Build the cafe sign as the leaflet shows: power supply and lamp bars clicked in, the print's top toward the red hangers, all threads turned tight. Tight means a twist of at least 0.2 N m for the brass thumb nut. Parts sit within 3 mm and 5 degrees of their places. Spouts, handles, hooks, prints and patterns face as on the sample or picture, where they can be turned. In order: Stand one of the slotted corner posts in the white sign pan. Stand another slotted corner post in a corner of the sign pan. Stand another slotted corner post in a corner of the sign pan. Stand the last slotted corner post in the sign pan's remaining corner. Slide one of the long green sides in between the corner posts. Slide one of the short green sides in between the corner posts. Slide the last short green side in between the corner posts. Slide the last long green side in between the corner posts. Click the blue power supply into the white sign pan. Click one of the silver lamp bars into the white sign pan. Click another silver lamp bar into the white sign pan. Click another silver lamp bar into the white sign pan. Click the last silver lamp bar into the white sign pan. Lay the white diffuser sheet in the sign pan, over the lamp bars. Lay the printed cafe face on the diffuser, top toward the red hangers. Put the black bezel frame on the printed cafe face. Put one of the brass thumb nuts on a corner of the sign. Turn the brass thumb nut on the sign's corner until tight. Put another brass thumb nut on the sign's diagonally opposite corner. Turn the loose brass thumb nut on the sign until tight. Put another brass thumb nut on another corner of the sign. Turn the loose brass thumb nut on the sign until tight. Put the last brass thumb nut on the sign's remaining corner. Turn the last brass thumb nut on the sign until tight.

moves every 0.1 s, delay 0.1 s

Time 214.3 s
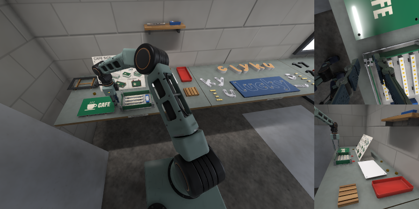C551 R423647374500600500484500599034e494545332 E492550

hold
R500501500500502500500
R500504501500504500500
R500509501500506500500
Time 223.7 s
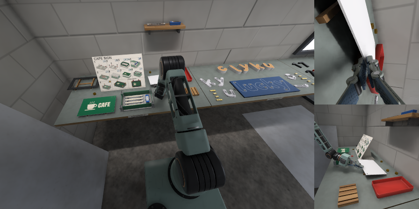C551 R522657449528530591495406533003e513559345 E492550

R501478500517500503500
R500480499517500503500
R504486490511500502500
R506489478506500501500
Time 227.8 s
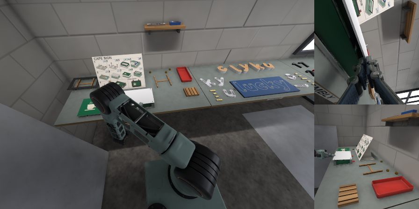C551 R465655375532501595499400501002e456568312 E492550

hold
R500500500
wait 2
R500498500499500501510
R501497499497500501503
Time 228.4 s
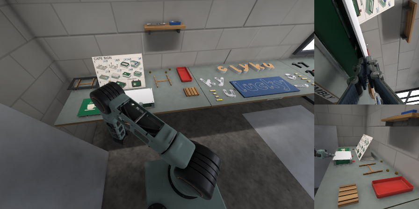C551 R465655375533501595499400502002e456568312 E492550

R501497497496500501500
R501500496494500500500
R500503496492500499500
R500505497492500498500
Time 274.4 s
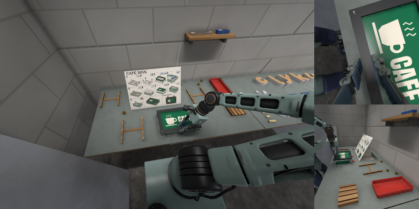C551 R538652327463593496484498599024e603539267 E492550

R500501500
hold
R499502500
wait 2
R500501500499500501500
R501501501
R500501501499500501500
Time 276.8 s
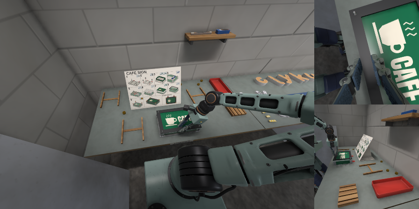C551 R538653327461592494484499599024e604541268 E492550

R498502501
R497502500
R498502500
R499502499
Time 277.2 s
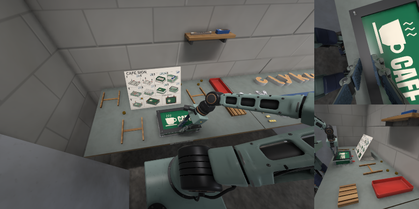C551 R538653327461592495484499599024e604541267 E492550

R500502500
R500502501
hold
R499502501
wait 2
R499501500
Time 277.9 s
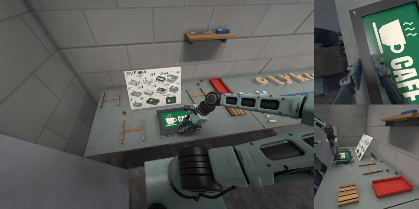C551 R538653327461592495484499599024e604541267 E492550

R499501500499500500510
R499500500499500500509
hold
R500501500
hold
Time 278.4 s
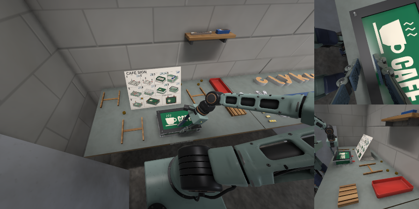C551 R538653327461592494484499599033e604541267 E492550

hold
R499494501
R496488502500499500500
R484486506500496498500
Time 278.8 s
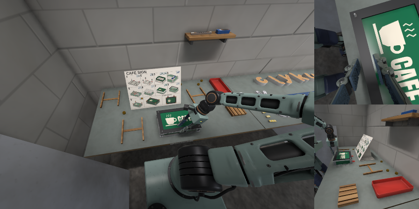C551 R537651327461592494484499599033e604540267 E492550

R471488511500492497509
R459492516501489496500
R453495519502488495500
R449497520502488495500
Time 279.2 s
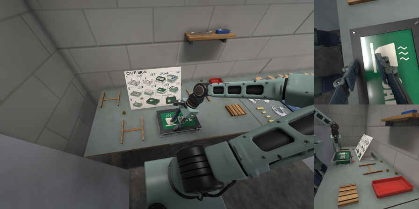C551 R524647332467594491472500596042e598536279 E492550

R448498520502488495500e467496559
R450500520502487495500
R449501520503487495500
R450502519503488496500
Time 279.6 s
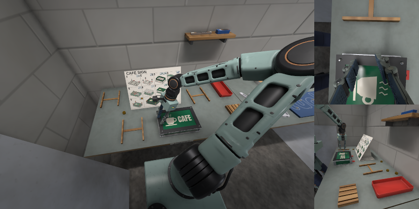C551 R501646341477597488454500589042e583533305 E492550

R450502519504487496500
R450503520504487496500
R449504520504487496500e452512537
R449504520504488496500e453515532
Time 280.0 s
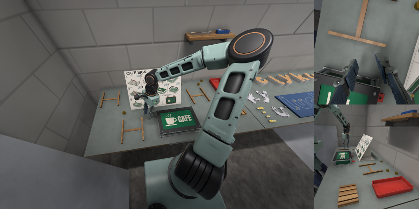C551 R480647349486598489438500578042e563535324 E492550

R450505520505488496500e451516528
R450506520505487497500
R450507520505487497500
R451509520505488497500
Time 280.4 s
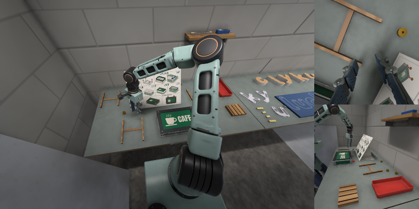C551 R458649358494600493424500565042e542542338 E492550

R451510520506488497500
R456512518505489498500
R462513515505490498500
R475513510503494499500e475517504
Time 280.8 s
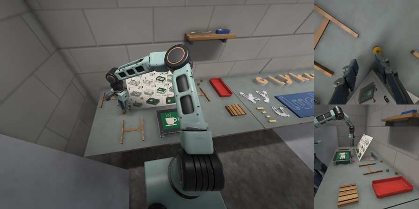C551 R438654365499600498414500551042e519551343 E492550

R487510506502497500500e489512503
R496506504
R499502501501499501500
hold
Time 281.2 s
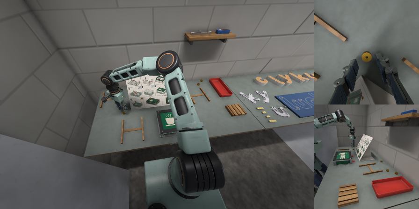C551 R432657368500600500412500547042e511557344 E492550

hold
hold
hold
R500505500
R500511500499500500500
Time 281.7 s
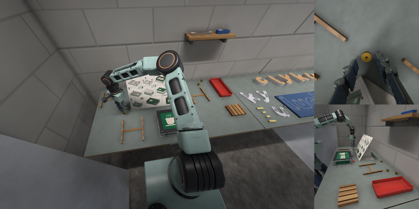C551 R432657368500600501411499546042e512557344 E492550

R500515501
R500516501
R500515500
R500511500
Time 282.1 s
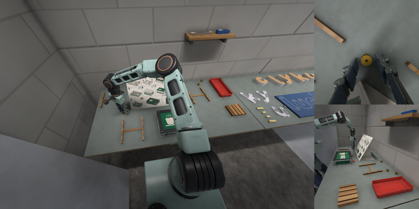C551 R432664368500600500411500546042e511560345 E492550

R500505500
hold
hold
R500500500500500500460
R500500500500500500460
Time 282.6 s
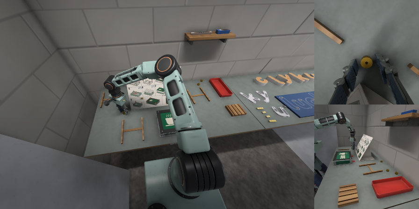C551 R432666368500600500411500546042e510561345 E492550

R500500500500500500460
R500500500500500500465
hold
hold
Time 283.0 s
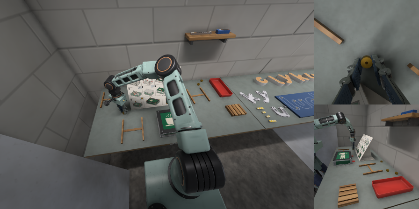C551 R432666368500600500411500546025e510561345 E492550

hold
hold
R504494500
R510487499
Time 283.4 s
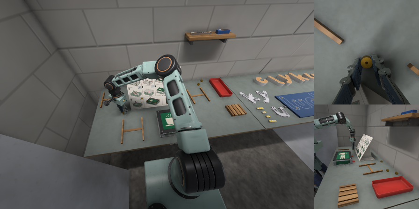C551 R432666368500600500411500546024e510561345 E492550

R523480497500499500500
R536476496500498500500e536478496
R545476495499498500500e544476493
R550478494499498500500e545476490
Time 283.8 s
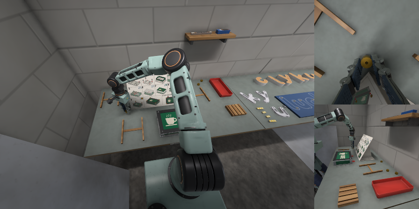C551 R441658367499600501411499545024e520554344 E492550

R551481494499497499500e545477487
R552483494499497499500e544479484
R553485494499498499500e544481481
R553486494500498499500e544483478
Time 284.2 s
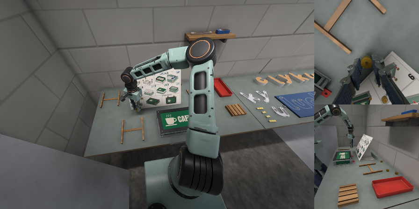C551 R463650364499600500409499542024e540543338 E492550

R553489494500497500500
R553492494499497500500
R549496494499498499500
R542501495499498499500
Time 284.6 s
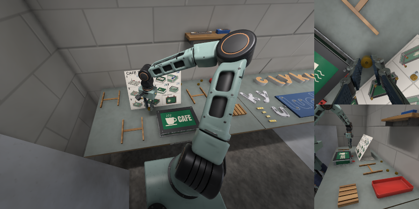C551 R487645362499600501408499538024e559536328 E492550

R528506497
R515508499500499499500
R505506499
hold
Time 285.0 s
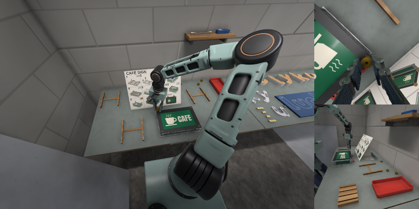C551 R499647361500600500407500536024e567535322 E492550

hold
hold
R501503500
R501506500
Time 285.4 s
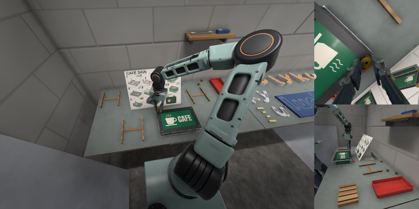C551 R500647360500600500407500536024e567535322 E492550

R500506500
R500505500500504500500e502504503
R500503500500523500500
R500501500500544500500
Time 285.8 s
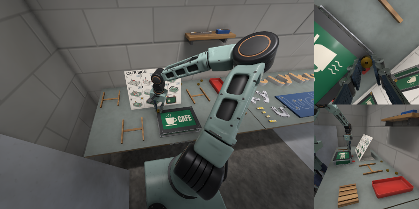C551 R500650360500600500409500542024e567536323 E492550

R500501500500554500500
R500501500500555499500e482483494
R500501500500556499500
R500501500500556499500
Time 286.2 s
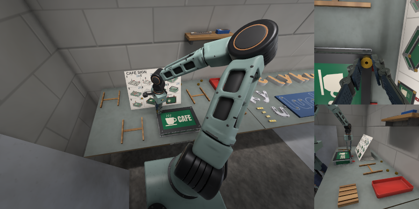C551 R500650360500600500466500594024e560530321 E492550

R501501500500555499500
R501501500500555499500e480487494
R501501500500556499500
R501501500500556499500
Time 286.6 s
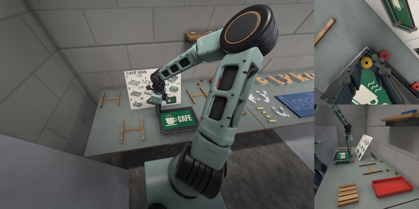C551 R500650361501600500546499589024e551523318 E492550

R501501500500556499500
R501501500499555499500e482492496
R501501500499556499500
R501501500500556499500
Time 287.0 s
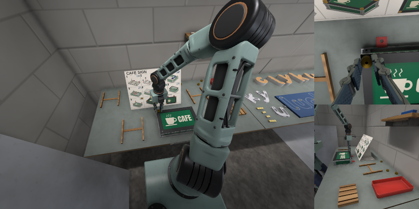C551 R500650361500600499597500525024e543518316 E492550

R501501500500555499500e482494495
R502501500500556499500
R502501499500556498500
R502501499500556498500e483496496
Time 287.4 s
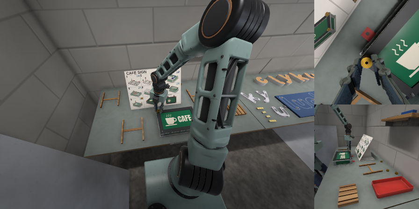C551 R500650361500600499584500445024e535515313 E492550

R502501499499555499500
R502501499499555499500
R502501499499556498500
R502501499499552498500
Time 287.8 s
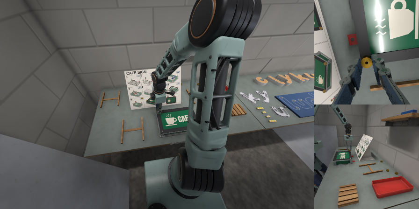C551 R500650361499600500516500401024e528514311 E492550

R502501499499533499500
hold
hold
hold
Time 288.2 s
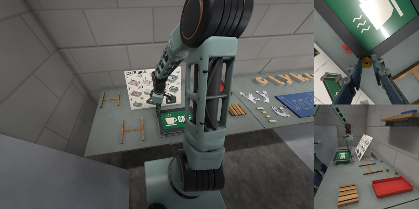C551 R500650361499600500476499403024e524513310 E492550

R501500500500499499510
R500500500500495499509
R499500500500477500500
R499500500499458500500e514503505
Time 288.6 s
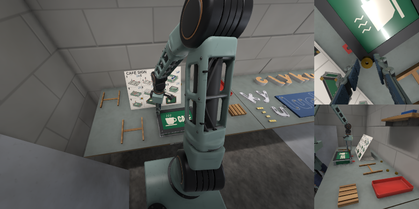C551 R500650361500600500483500401033e523513309 E492550

R500500500499448500500
R500500500500446500500
R499500499500447500500
R499500500500447500500e517504505
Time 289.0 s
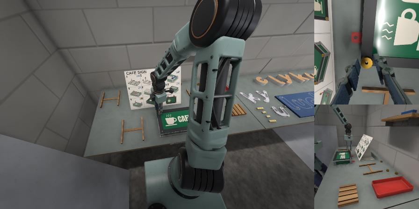C551 R500650360501600500556499417033e529514311 E492550

R500500501500447501500
R500500500499447501500
R500500499499446500500
R499500500500446500500
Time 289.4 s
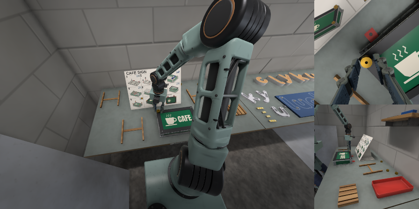C551 R500650360501600500598499482033e536516313 E492550

R500500500500447500500e520508506
R500500500500447500500
R500500501500447501500
R499500500500447501500
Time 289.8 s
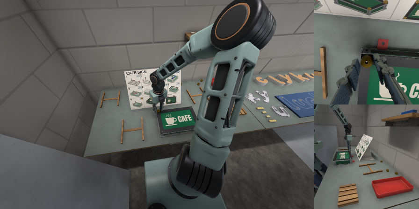C551 R500650360501600501581499558033e544519316 E492550

R500500500500447500500
R500500500500446500500e521513508
R500500500500446500500
R500500500500447500500
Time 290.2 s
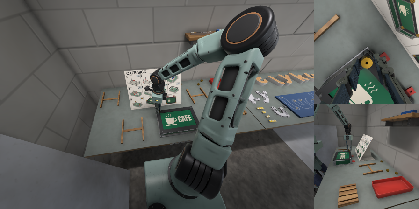C551 R500650361501600501515499599033e552523318 E492550

R499500500500448500500e520516507
R500500500500448500500
R501500500500447500500
R500500499500447500500e518519506
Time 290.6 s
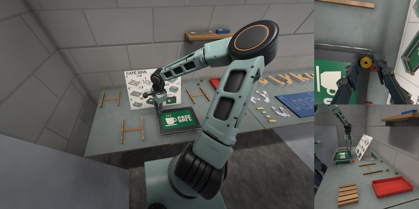C551 R500650361500600501440500580033e561530321 E492550

R499501500500447500500
R500501500500447500500
R499500500500447500500e515519506
R500500500500451500500
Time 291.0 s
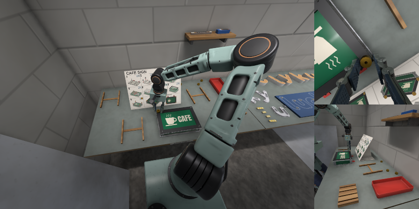C551 R500650360500600501401500513033e568537324 E492550

R500500501500468500500
R500500500
hold
R500500500500500500467
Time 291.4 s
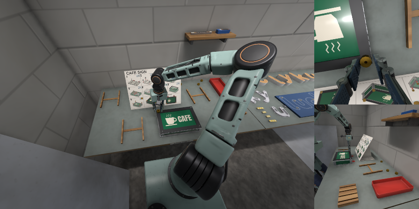C551 R500649360500600500403500475033e572542325 E492550

hold
hold
hold
hold
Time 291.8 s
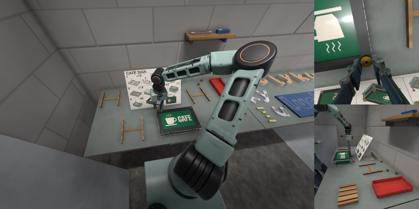C551 R500650361500600500403500475025e571542325 E492550

hold
R499500500500504501500
R499500500500524501500
R499500499500545500500e490486496
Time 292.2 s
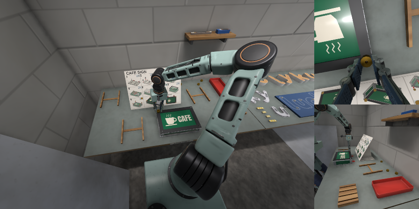C551 R500650361500600500402500481024e571542325 E492550

R499500499500554500500
R498500499500555500500
R498500499500556500500
R498500500500556500500e483483495
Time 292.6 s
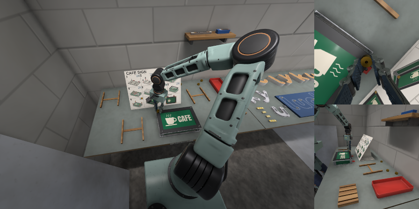C551 R500650361501600501418500557024e566535323 E492550

R498500500500556500500
R498500500500557500500
R498501500500556500500
R498501500500556500500e481486494
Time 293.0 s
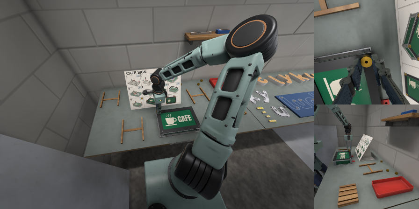C551 R500650361501600501487500599024e557527320 E492550

R498501500500557500500
R498501500500556500500
R498501500501557500500
R499501501501556500500e481490494
